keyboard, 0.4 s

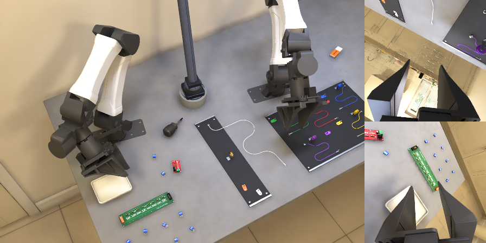R -189 1024 549, 51 70 -50, 6 -61 -79, 47. L 319 1012 686, 11 60 -80, 87 34 37, 57. Camera 1136, -2 82 57, 100 2 0

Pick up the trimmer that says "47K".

R> d16 f8 w23 k4 q12 j12 x10 L> a36 r6 s22 e3 l10 x6
